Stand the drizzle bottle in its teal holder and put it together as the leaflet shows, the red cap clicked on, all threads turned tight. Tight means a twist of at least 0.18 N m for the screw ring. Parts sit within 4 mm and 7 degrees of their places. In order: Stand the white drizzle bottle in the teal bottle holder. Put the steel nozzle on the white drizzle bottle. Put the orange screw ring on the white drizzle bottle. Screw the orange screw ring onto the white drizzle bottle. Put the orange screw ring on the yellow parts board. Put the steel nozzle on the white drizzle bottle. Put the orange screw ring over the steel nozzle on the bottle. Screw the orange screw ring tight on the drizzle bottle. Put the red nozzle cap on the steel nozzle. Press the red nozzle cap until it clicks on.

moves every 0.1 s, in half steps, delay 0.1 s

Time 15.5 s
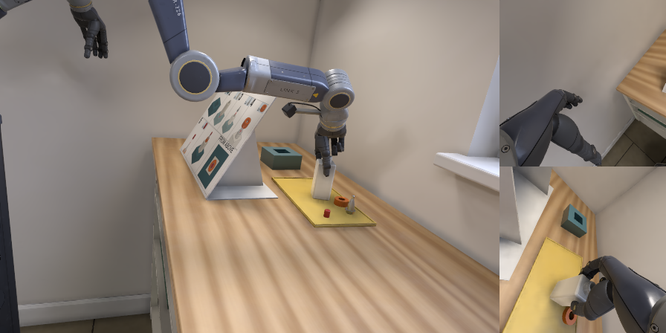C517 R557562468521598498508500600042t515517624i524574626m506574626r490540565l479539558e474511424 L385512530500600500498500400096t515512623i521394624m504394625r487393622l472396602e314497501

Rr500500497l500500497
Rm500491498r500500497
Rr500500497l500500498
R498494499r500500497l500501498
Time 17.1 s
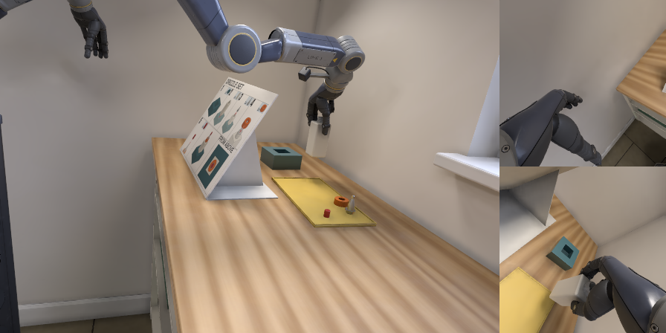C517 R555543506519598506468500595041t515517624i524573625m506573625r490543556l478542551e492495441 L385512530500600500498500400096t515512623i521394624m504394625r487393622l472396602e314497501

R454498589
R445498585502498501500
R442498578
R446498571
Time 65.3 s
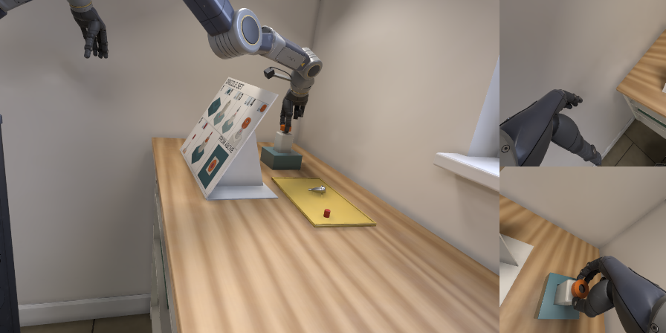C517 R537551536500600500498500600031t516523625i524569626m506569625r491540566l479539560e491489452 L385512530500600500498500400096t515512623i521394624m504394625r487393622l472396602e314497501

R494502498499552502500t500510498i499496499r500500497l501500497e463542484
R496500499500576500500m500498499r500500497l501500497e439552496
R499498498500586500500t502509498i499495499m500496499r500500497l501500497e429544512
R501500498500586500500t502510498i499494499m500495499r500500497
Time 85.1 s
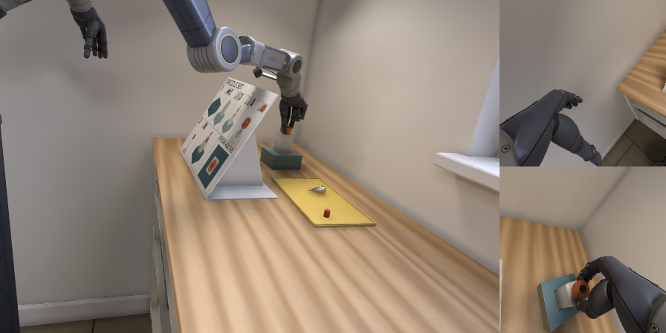C517 R537553536500600501545499589027t509525624i524566625m507568625r490541557l478541552e481499449 L385512530500600500498500400096t515512623i521394624m504394625r487393622l472396602e315497501

R501500496500482500500
R501502498500462500500t512528491r499501499
R501502498500450500500
R501502496500448500500
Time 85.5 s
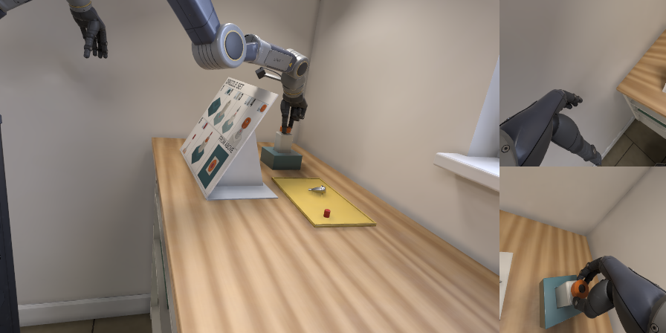C517 R537553536500600500526500597027t516524624i524567625m506566625r490542556l478542551e483497450 L385512530500600500498500400096t515512623i521394624m504394625r487393622l472396602e315497501

R501502498500448500500t504528490m500489496r500501500
R499500498500452500500
R497500497500468500500t497527491i498485496
Rt495524492i498486496m500492497
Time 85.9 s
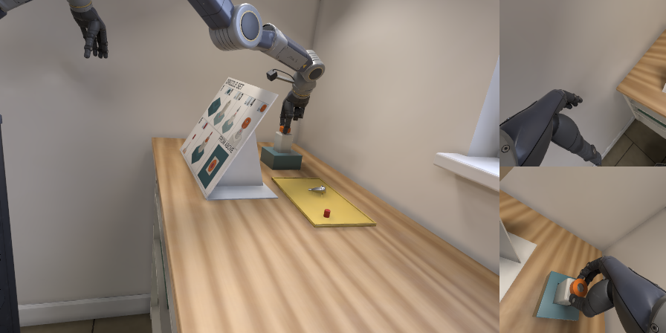C517 R538553536500600500490500599026t524525624i524569625m506564624r490543556l478542551e491486456 L385512530500600500498500400096t515512623i521394624m504394625r487393622l472396602e315497501

R495500497t494527491i498484495m500491496
Rt493527491
Rt492527491i499485496m500491497
Rt496521494i499488497m500493498
Rt497508498i500495499m500497499
Rt500499500i500501500m500501500
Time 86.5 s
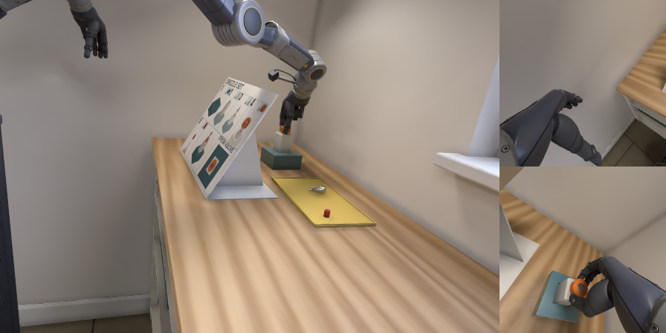C517 R538553536500600500487500599027t524525624i523569625m505565624r490543556l478542551e492483457 L385512530500600500498500400096t515512623i521394624m504394625r487393622l472396602e315497501

Rt500498500i500502500m500502500
Rt500497500i500503500m500503500
Rt500497500i500504500m500504500
Rt496495500i500505500m501509500r500499502l500500502
Rt494497500i500503500r500498506l500499504
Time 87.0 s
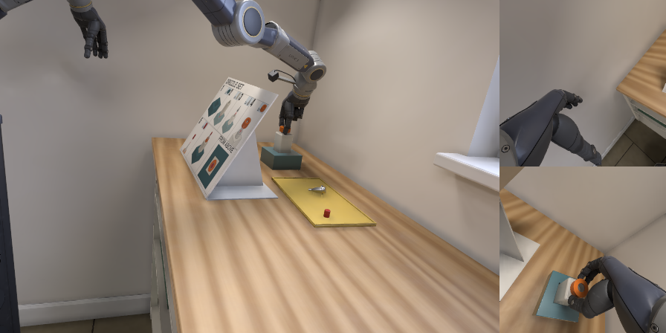C517 R538553536500600500487500599034t524521624i523572625m505568624r490543556l478542551e491483457 L385512530500600500498500400096t515512623i521394624m504394625r487393622l472396602e315497501

Rt493498500m501505501r500499504l501497504
Rr500497504l501498505
R499496498t497500500r500498504l500500503
R499494498500512500500l500500503
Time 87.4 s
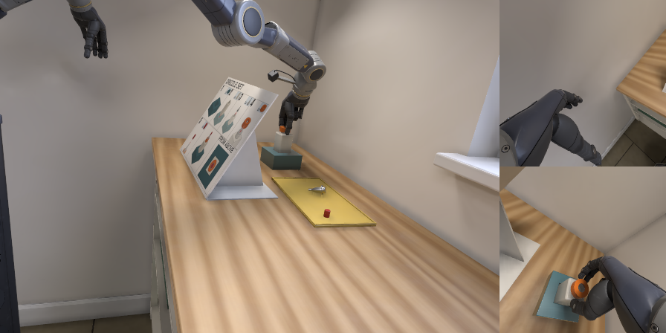C517 R538553536500600500487500599042t516518624i523575625m506576625r490540562l479539557e491483457 L385512530500600500498500400096t515512623i521394624m504394625r487393622l472396602e315497501

R499494498500528500500
R497496497500542500500r500501502
R497496497500552500500l501500501
R494498498500568500500e457548483
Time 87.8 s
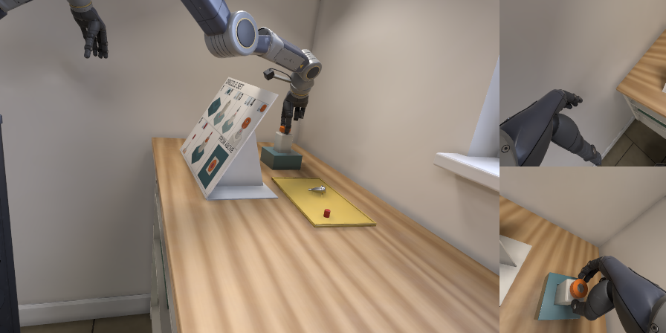C517 R538553536500600500506500600042t515518624i523575625m506576625r490539565l478539559e488491453 L385512530500600500498500400096t515512623i521394624m504394625r487393622l472396602e315497501

R496498501500582500500e437542502
R500498500500588500500e429528525
R501498498500588500500e438510538
R498498499500586500500
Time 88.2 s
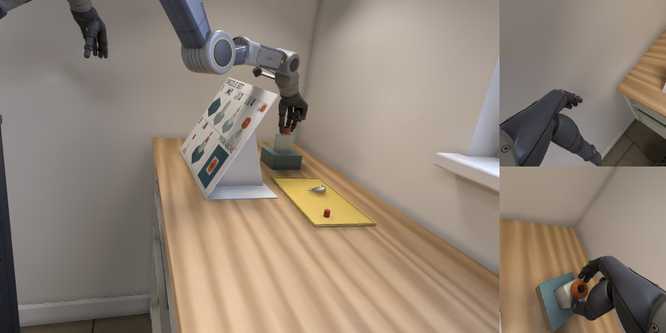C517 R538552536499600500560500580042t515518624i523575625m506576625r490540566l479539560e475500453 L385512530500600500498500400096t515512623i521394624m504394625r487393622l472396602e315497501

R496500499498586499500t500501500i500498500m500498500
R499500498498588499500t500504500i500495500m500495500
R498498499500590500500m500495500
R498498499500568500500t500504500i500495500m500495500
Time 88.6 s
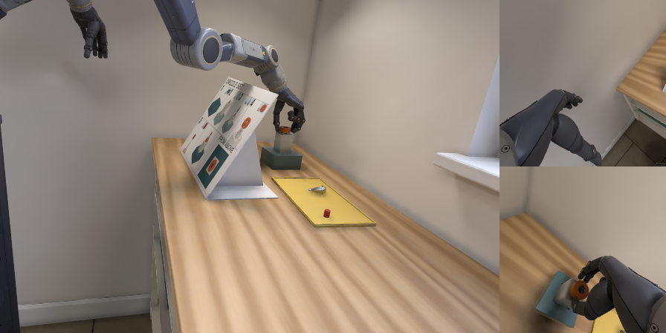C517 R537553536499600500597501526038t515520624i523573625m506573625r490540566l479539560e470497461 L385512530500600500498500400096t515512623i521394624m504394625r487393622l472396602e315497501

R499496498499536498500t500503500i500495500m500495500
R499498496498504499500t500503500
R499498496499480502500i500499499m500498499
R500498494500452500500t501510498i500497499m500497498r500500497l500500498
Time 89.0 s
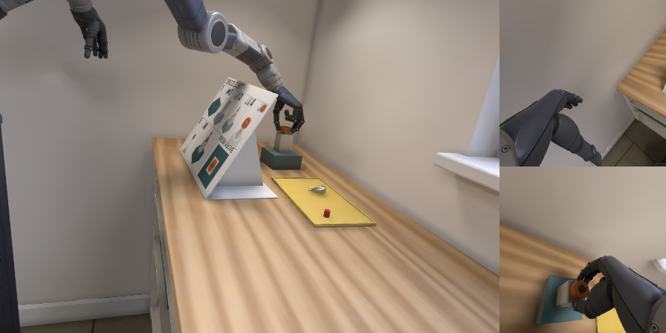C517 R538552536500600500600500495031t515522624i523568626m507568626r490540566l479539560e471489469 L385512530500600500498500400096t515512623i521394624m504394625r487393622l472396602e315497501

R499498496500426500500t501516496i499494498m499494497
R499498498500414500500r500500497l501500497e503542447
R501498498502414501500t496515496i499492498m500494498r500500497
R501496498502416501500t494514497l501500498
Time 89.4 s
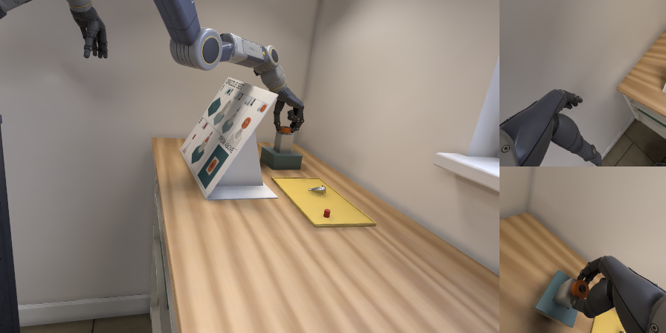C517 R537553536500600499586501550028t521525624i523568625m505566624r490540563l479539557e471500456 L385512530500600500498500400096t515512623i521394624m504394625r487393622l472396602e315497501

R500496500502416499500t492514497m501496499r500500497l500500498
R500498500501414498500l500500498
R501498498500416500500r500501497l500500498
R499498498501428502500e556456506
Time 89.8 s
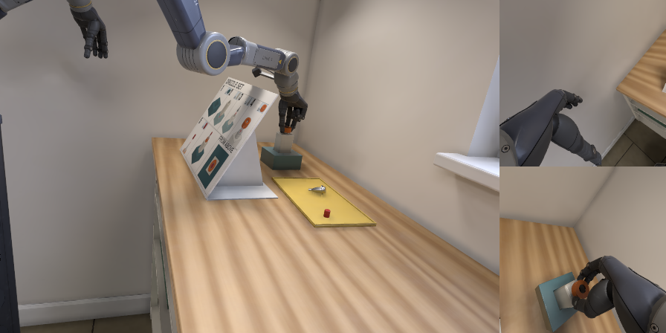C517 R537552536501600500547500588028t515524624i524568625m506568625r490540560l479540554e476499454 L385512530500600500498500400096t515512623i521394624m504394625r487393622l472396602e315497501

R499498498501438502500m500493498r500501498l500501498
R501498496500442500500
R499498498500450500500t500509498i500496499m500496499
R499498498500466500500t500501500i500499500m500499500r500500501l500499501
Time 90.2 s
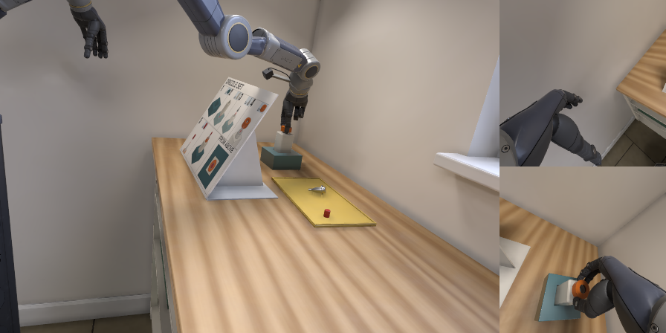C517 R538552536500600500498500600028t514524624i524568625m506568625r490541557l479540552e487489457 L385512530500600500498500400096t515512623i521394624m504394625r487393622l472396602e314497501

R497498497500488500500t500499500i500501500m500501500
R497498495500514500500t499498500i499503500m500503500
R497500495500532500500t499497500i499504500m500504500
R497498497500540500500t499496500i500505500m500505500r500500501l501500501
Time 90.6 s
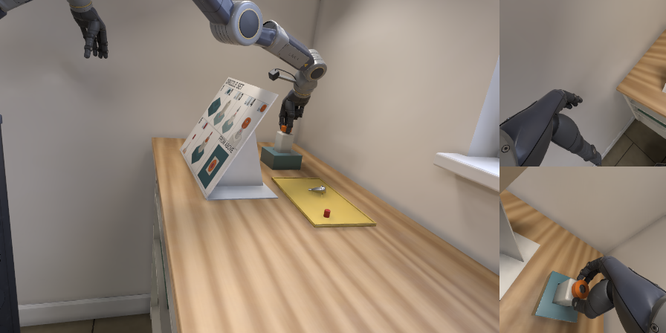C517 R538552536500600500489500599032t515522624i524570625m506570625r490541558l478539553e489485458 L385512530500600500498500400096t515512623i521394624m504394625r487393622l472396602e315497501

R496496499500540500500t500497500r500499504l501500502
R496498499500550500500t501498500
R497500497500570500500i500501500r500500504l500500502
R497500497500580500500m501501500r499501504
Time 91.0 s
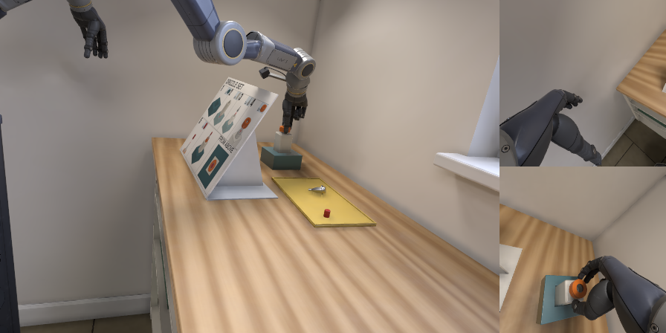C517 R538552536500600500529500596041t515519624i524574625m506575625r491540562l479539555e479498452 L385512530500600500498500400096t515512623i521394624m504394625r487393622l472396602e315497501

R498498499500582500500l500500502
R498498499500582500500r500500502
R499498498500584500500l500500502
R501498498500586500500t500503500i500497500m500497500l500500502
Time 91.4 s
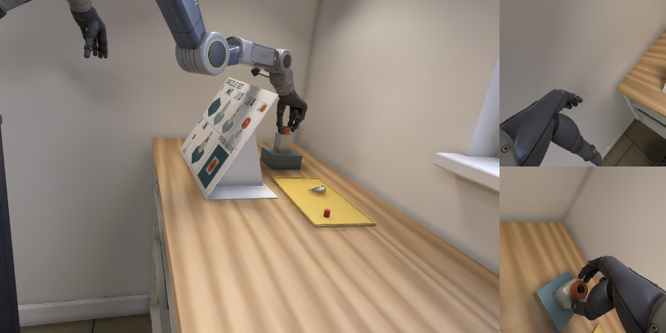C517 R537552536500600500575500567042t515518624i524575625m507575625r490541565l479539557e473501453 L385512530500600500498500400096t515512623i521394624m504394625r487393622l472396602e315497501

R500498500500588500500t500505500i500496500m500495500
R498498499500588500500t500505500i500496500m500495500
R499498498500564500500t500504500i500496500m500495500
R499496496500530500500t500504500i500496500m500495500
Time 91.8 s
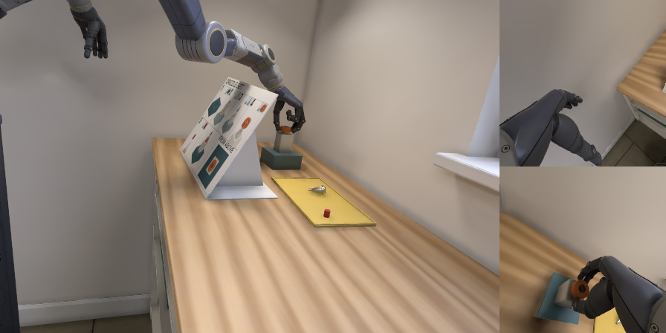C517 R537552536500600500600500507034t515522624i524571625m507571625r490540566l478539559e472493465 L385512530500600500498500400096t515512623i521394624m504394625r487393622l472396602e315497501

R499498496500500500500t500501500i499500500m500499500
R499498496500476500500t501508499i499498500m499498499r500500499l501500499
R499498496500446500500t502514497i499496499m499495498r500500497l501500497
R499500496500420500500t502516496i500493498m500493497
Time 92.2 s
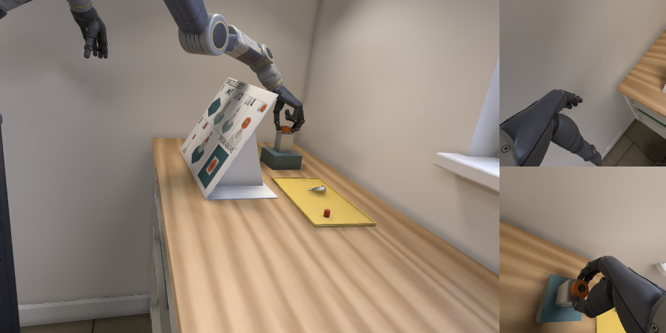C517 R537552536500600500600500508030t515524625i523570625m506569625r490540565l479539558e471495463 L385512530500600500498500400096t515512623i521394624m504394625r487393622l472396602e314497501

R499498496500410500500t501516496i500491498m500491497r500500497l501500497
R501498498500412500500t500515496r500500497e519522459
R501498498500416500500t499515496i499491498l500500498
R501498498500416500500m500493498r500500497l500500498
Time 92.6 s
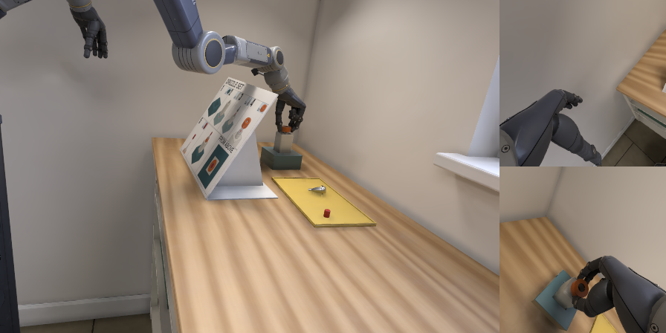C517 R537552536500600500579500561028t516525624i524569625m506568625r490540561l479539555e472501454 L385512530501600500498500400096t515512623i521394624m504394625r487393622l472396602e315497501

R501498498502416501500
R501498498502422501500r500501497l500501498
R499498498502432501500
R499498498499438502500
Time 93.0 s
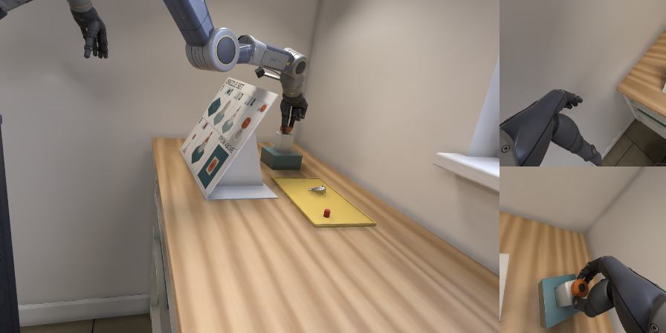C517 R538552536501600500523500597028t516525624i524569625m506568625r491541558l479540552e483495454 L385512530500600500498500400096t515512623i521394624m504394625r487393622l472396602e315497501

R499498498500440500500t500514497i499493499r499501499l500501499
R499498498500454500500t500506499i500497499m500497499
R499498498500474500500t500499500i500501500m500501500r500500501l500500501
R499498496500500500500t500499500i500502500m500502500r501499501l500499501
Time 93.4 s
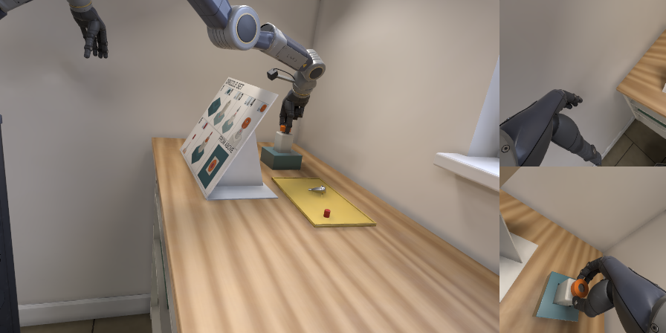C517 R538552536500600500485500599029t516524625i524569625m506568625r490541557l478541551e492481460 L385512530500600500498500400096t515512623i521394624m504394625r487393622l472396602e315497501

R497498495500524500500t499498500i500503500m500503500
R495498497500538500500t499497500i500504500m500504500
R494496498501540498500t500495500i500504500m500505500r500500502l500500502
R496496499501544498500l500500503
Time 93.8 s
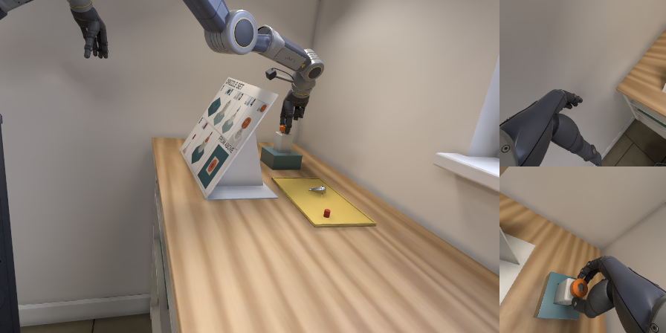C517 R538552536500600500500500600035t515522625i524573625m506571625r491541558l478540552e487490456 L385512530500600500498500400096t515512623i521394624m504394625r487393622l472396602e315497501

R496498499500560500500t500498500r499501504l500499503e452538494
R499500498499578502500r499500504l500500502
R499500498500584500500r499500504l500500502e450526508
R498498499501584498500r500500502
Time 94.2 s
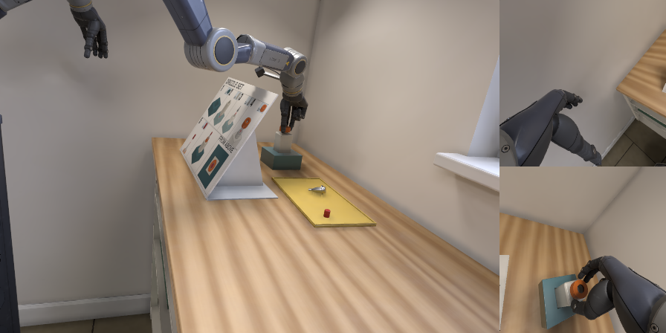C517 R537552536499600500544501590042t515518625i524575625m507575625r490541562l478540556e477499453 L385512530500600500498500400096t515512623i521394624m504394625r487393622l472396602e315497501

R498498499500584500500r500500502l501500502
R501498498500586500500r500500502
R501498498498588499500t500506500i500495500m500495500l501499502
R500498500498590499500
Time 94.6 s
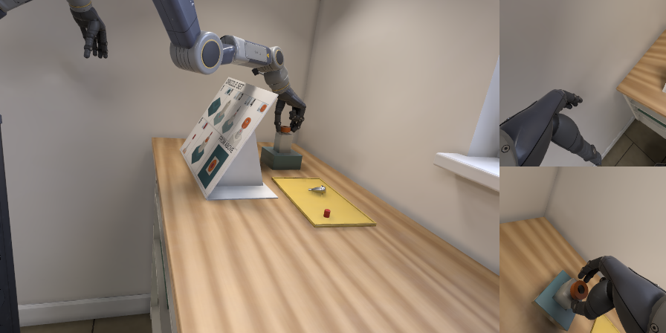C517 R537552536500600501589500545042t515518625i524575625m506575625r490541565l479540558e470500458 L385512530500600500498500400096t515512623i521394624m504394625r487393622l472396602e315497501

R498498499500574500500t500505500i500495500m500495500
R499496498501544498500t500505500i500495500m500495500
R499498496498512499500t500502500i499499500m500499500
R499498496500486500500t501509498i499498499m500497498r500500499l500500499
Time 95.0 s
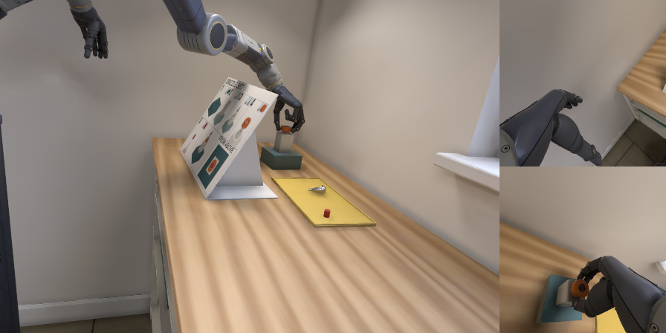C517 R537552536500600501600500495031t515523625i524569625m507570626r490541566l479539559e471489468 L385512530500600500498500400096t515512623i521394624m504394625r487393622l472396602e315497501

R500498494500456500500t502515496i499496498m499494497r500500497l500500497
R502498494500426500500t502516496i499493499m499493498l501500497e506554437
R501496496500410500500i499492499m500492498r500500497e529544427
R499496498500410500500t500514496r500500497l501501498e542524434
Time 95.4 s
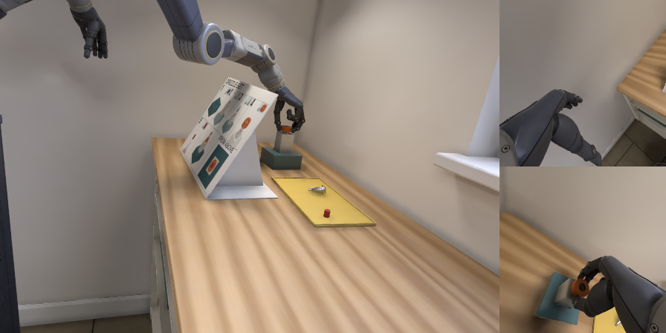C517 R538552536500600500597500526029t516526624i524570625m506569625r490541563l479539557e471497461 L385512530500600500498500400096t515512623i521394624m504394625r487393622l472396602e315497501

R498498499502414501500t499514496i499491498l500500498
R498500499502416501500r500500497l500500498
R499498498500418500500l500500498
R501496498500424500500t499515496i499492498r500501497l500501498e546470500
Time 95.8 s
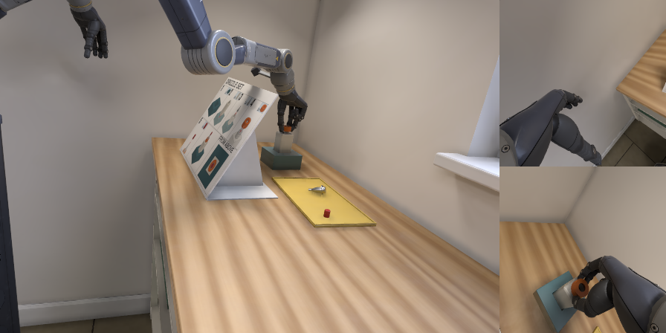C517 R537552536500600500554500584029t516525624i523569625m506569625r490540560l479539554e480499450 L385512530500600500498500400096t515512623i521394624m504394625r487393622l472396602e315497501

R501496498502454501500
R501496498501484502500
Rr500501498l500501499
hold
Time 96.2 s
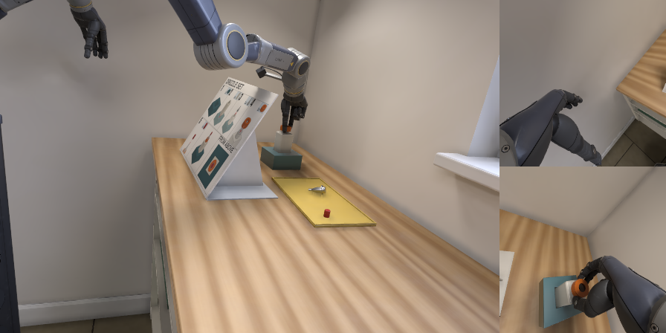C517 R538552536500600500528500596029t516525624i523569625m506569625r490541558l479540552e484496450 L385512530500600500498500400096t515512623i521394624m504394625r487393622l472396602e315497501

hold
R499498498t499515496r499501499l500501499
R499500498500486500500
R499500496500462500500e528468511
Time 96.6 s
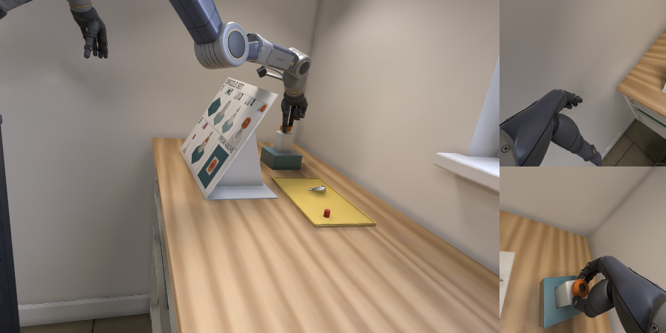C517 R537552536500600500526500596029t515525624i523569625m506569625r490542556l478542551e484496450 L385512530500600500498500400096t515512623i521394624m504394625r487393622l472396602e315497501

R499498496498448499500t499512497i500494499m500494498
R501498496500444500500m500495498
R499496498502462501500t499510498i500495499m500496499
R497496497501484498500
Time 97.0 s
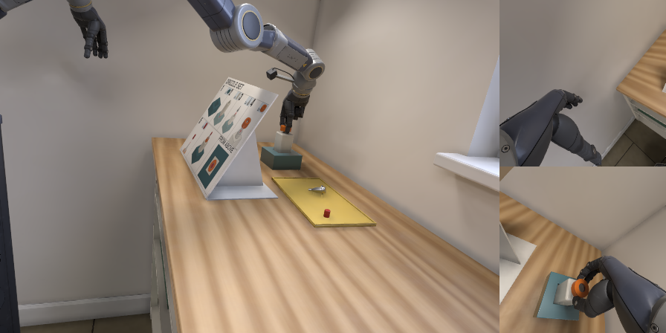C517 R538552536499600500490500600029t515525624i524569625m506569625r490543556l478542551e491486455 L385512530500600500498500400096t515512623i521394624m504394625r487393622l472396602e315497501

hold
R497498497500500500500
R497498497m500495498
hold
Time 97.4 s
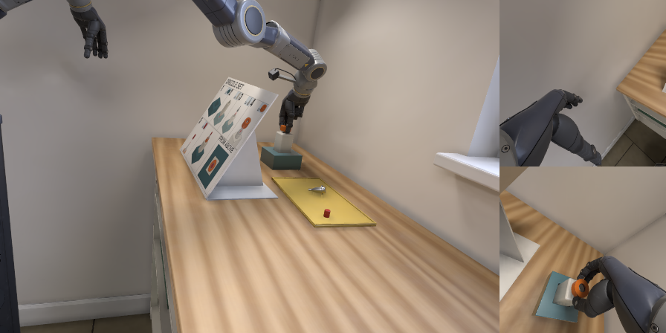C517 R538552536500600500487500599029t515525624i524569625m506569625r490543556l478542551e492483457 L385512530500600500498500400096t515512623i521394624m504394625r487393622l472396602e315497501

hold
Rt500512497
R495496495
hold
hold
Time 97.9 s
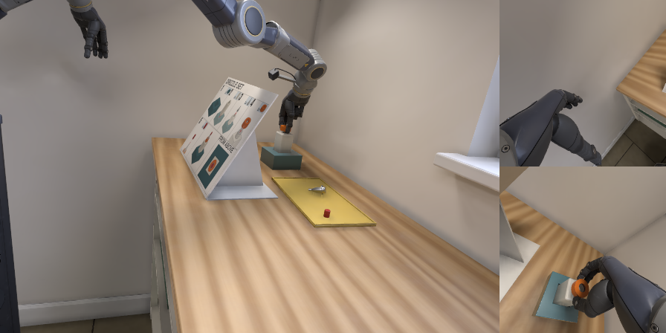C517 R537552536500600500487500599029t515525624i524569625m507569625r490543556l478542551e492484456 L385512530500600500498500400096t515512623i521394624m504394625r487393622l472396602e315497501

hold
R499496498500494500500t500507498i499497499m500496499
R499496498500492500500t500501500i500499500m500499500
R499498498498512499500t500499500i500501500m500501500
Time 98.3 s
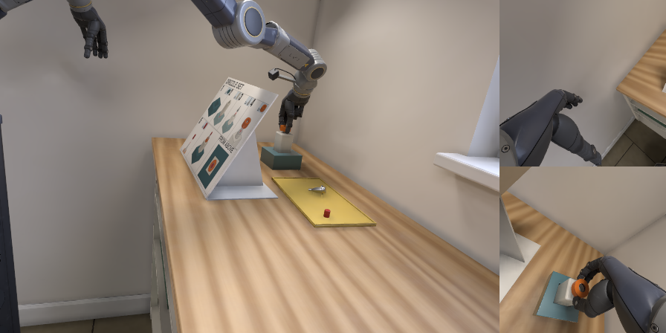C517 R537552536500600500485500599030t515525624i524569625m507569625r490543556l478542551e492483457 L385512530500600500498500400096t515512623i521394624m504394625r487393622l472396602e315497501

R497498497498534499500t500498500i500503500m500503500
R495498497500542500500t500497500i500504500m500504500
R497496497502546501500t500496500i500504500m500504500r500499501l500499501e459550483
R496498499500564500500r501497503e436550500
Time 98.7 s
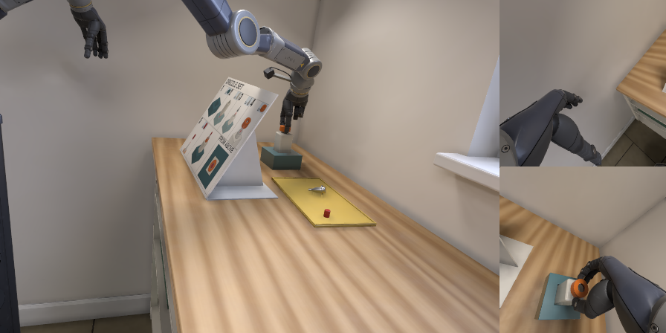C517 R537552536500600500509500600037t515521624i524573625m507573625r490543556l478542551e486494451 L385512530500600500498500400096t515512623i521394624m504394625r487393622l472396602e315497501

R496500499500582500500r500498506l501498505e422544515
R498498499501588498500l501499503
R499498498498588499500m500501500r500500503l501499506
R501498498498586499500r500500502
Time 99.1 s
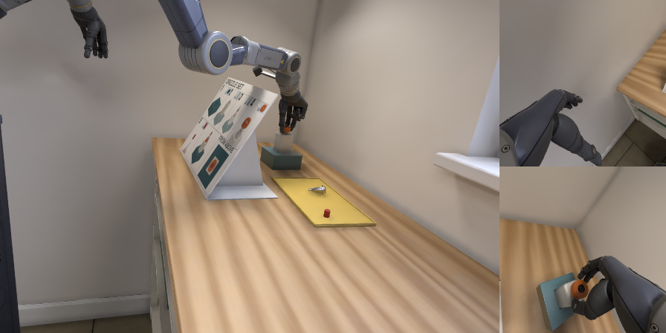C517 R537552536500600500557500582041t515519624i524575625m507575625r490540561l478540555e474500453 L385512530500600500498500400096t515512623i521394624m504394625r487393622l472396602e315497501

R498500499500584500500r500500502l500499504
R498500499500586500500t500505500i500496500m500495500r500500504
R498498499498590499500r500500503
R498496499498574499500t500505500i500495500m500495500l501500500
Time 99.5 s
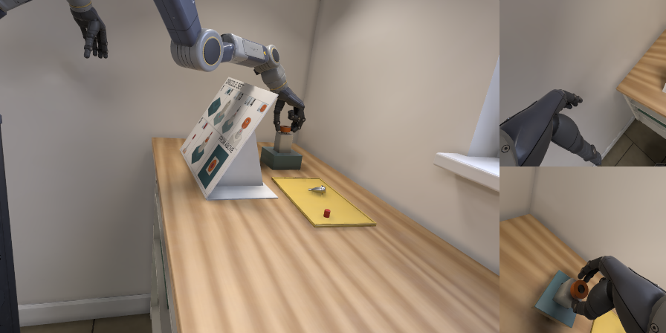C517 R537552536499600501595500530039t515520624i524574625m507574625r490540564l478539559e470498460 L385512530500600500498500400096t515512623i521394624m504394625r487393622l472396602e315497501

R498496499499544498500t500504500i500496500m500495500
R499498498500512500500t501500500i499500500m500499500
R499498496500484500500t502505499i499499499m500499499r500500499
R500498494500458500500t502510498i499496499m499497499r500500497l500500498
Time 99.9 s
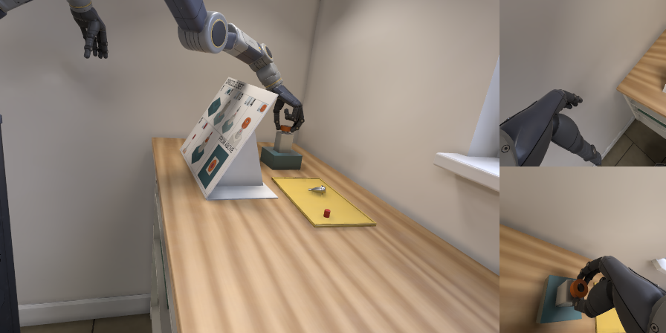C517 R537552536500600500600500495031t514523625i524570625m507569625r490540566l479539559e472489468 L385512530500600500498500400096t515512623i521394624m504394625r487393622l472396602e315497501

R499498496500430500500t502513497i499494499m499495498l501500497
R499498498500412500500t500507498i500495499m500497499r500500497
R499498498500410500500t499508498i499493499m500496499r500500497l501501497
R501498498500414500500t499509498r500500497
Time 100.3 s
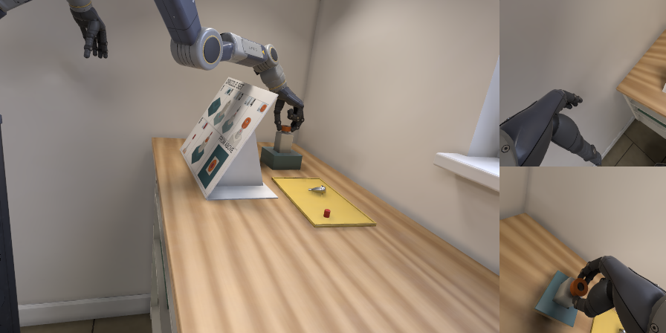C517 R537552536500600500587500549029t516525624i524571625m506568625r490540563l479539557e470500456 L385512530500600500498500400096t515512623i521394624m504394625r487393622l472396602e315497501

R501498498500416500500t499512498i499493499m500496499r500500497l500500498
R499498498500416500500r500501497l500500498
R498498499502418501500i500493499m500496499l500500498e555472494
R499498498502426501500r500501498l500501498
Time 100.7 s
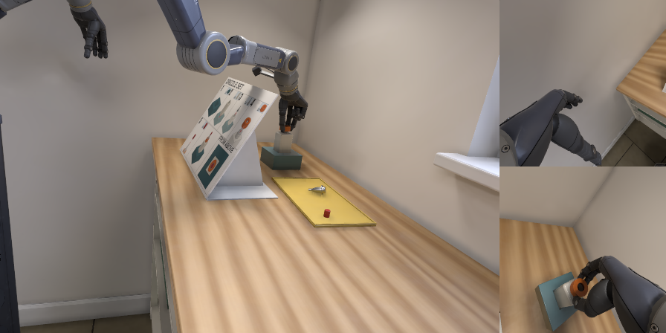C517 R537552536500600499548500588028t515525624i523570625m506567625r490540559l479540554e475499454 L385512530500600500498500400096t515512623i521394624m504394625r487393622l472396602e315497501

R501498496500434500500
R499498498500436500500t500509498r500501498l500501499
R499498498500448500500t500505499i499497499m500498499r500500499
R497498497500468500500t500501500i500501500m500501500r500500501l500499501
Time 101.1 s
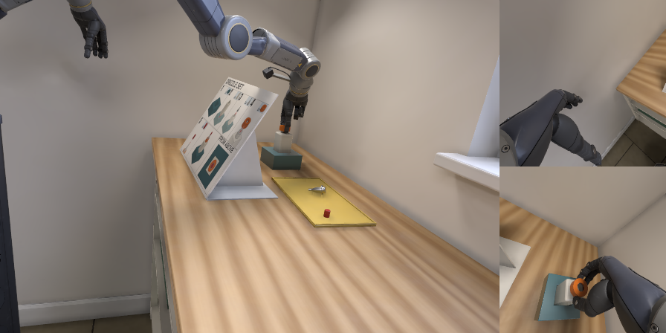C517 R537552536500600500497500600028t515525624i524570626m506567625r490541557l479541552e487489456 L385512530500600500498500400096t515512623i521394624m504394625r487393622l472396602e315497501

R497496497500496500500t500499500i500502500m500502500l500499501
R497498495500524500500t500498500i500503500m500503500r500500501
R495498495500540500500t500496500i500504500m500504500
R495496497500546500500t500495500i500504500m500505500r500500502l501500502
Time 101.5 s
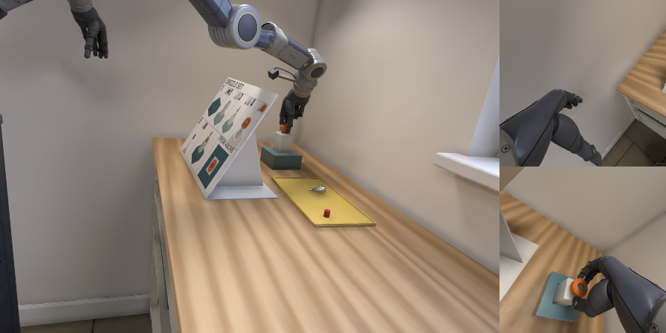C517 R538552536500600500492500600033t515523625i524572625m506570625r490541558l478540553e488487457 L385512530500600500498500400096t515512623i521394624m504394625r487393622l472396602e315497501

R496496499500556500500i500502500m500504500r500500503
R498500499500570500500r500500504l500501504e448542493
R498500499500580500500r499500504l500500503
R499498498500584500500l500500503
